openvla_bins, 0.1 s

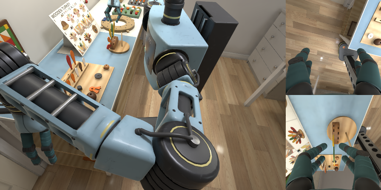R -212 -540 1101, -14 88 46, 98 17 -3, 28, tips 18 -23 132, 19 21 132, -19 31 131, -19 -30 131. L -242 104 407, -8 65 75, -11 -76 64, 112, tips 19 66 131, 19 -66 131, -19 -66 131, -19 66 131. Base. Camera 1468, 8 -65 -75

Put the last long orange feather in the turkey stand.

120 130 117 131 129 128 70 128 128 128 128 128 128 128 126 128 128 130 128 128 128 128 128 128 128 255 128 128 128 128 128 128 128 128 128 128 128 128 128 128 128
